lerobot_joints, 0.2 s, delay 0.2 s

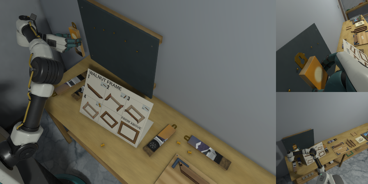R joints 3 137 82 -112 113 -7, 351 -638 420, 14 -90 -41, -99 -17 4, 51, tips 16 14 124, 23 81 125, 7 79 126, -10 43 56, -22 42 51. Torso joints 194. Base. Camera -488 -322 1122, 43 -39 -81, -65 -76 2
{"j1.pos": 2.7, "j2.pos": 137.4, "j3.pos": 81.6, "j4.pos": -112.0, "j5.pos": 113.0, "j6.pos": -6.7, "grip.pos": 53, "thumb_x.pos": 15.7, "thumb_y.pos": 14.2, "thumb_z.pos": 124.3, "index_x.pos": 23.4, "index_y.pos": 80.6, "index_z.pos": 125.5, "middle_x.pos": 6.5, "middle_y.pos": 79.5, "middle_z.pos": 125.9, "ring_x.pos": -10.1, "ring_y.pos": 43.4, "ring_z.pos": 55.6, "little_x.pos": -21.8, "little_y.pos": 41.7, "little_z.pos": 51.0, "t1.pos": 193.7, "forward.pos": 0.0, "left.pos": 0.0, "turn_left.pos": 0.0}

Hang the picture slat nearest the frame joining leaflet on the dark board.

{"j1.pos": 2.2, "j2.pos": 137.0, "j3.pos": 78.7, "j4.pos": -111.2, "j5.pos": 104.5, "j6.pos": -7.9, "grip.pos": 37, "thumb_x.pos": 16.0, "thumb_y.pos": 34.3, "thumb_z.pos": 121.1, "index_x.pos": 23.2, "index_y.pos": 74.3, "index_z.pos": 124.7, "middle_x.pos": 6.1, "middle_y.pos": 64.6, "middle_z.pos": 121.9, "ring_x.pos": -10.3, "ring_y.pos": 43.7, "ring_z.pos": 55.3, "little_x.pos": -21.4, "little_y.pos": 41.7, "little_z.pos": 51.1, "t1.pos": 193.7, "forward.pos": -0.3, "left.pos": 0.2, "turn_left.pos": 0.0}
